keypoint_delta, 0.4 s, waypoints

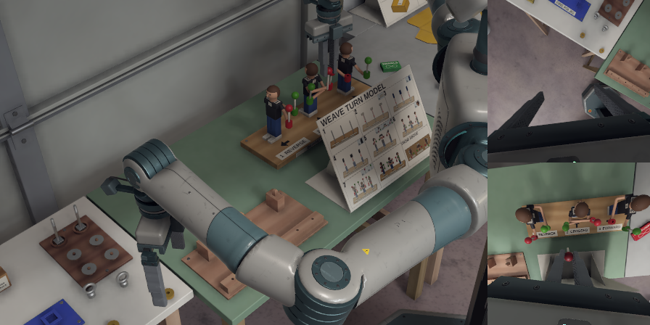R 193 1097 1684, 2 100 -2, 87 -1 49, 20. L -185 977 843, 0 100 0, 17 0 99, 128. Base. Camera 1357, -3 65 76, 100 5 0

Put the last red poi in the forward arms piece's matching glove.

R578520657506500508495499494 L500500501500500499500499499 B500500500
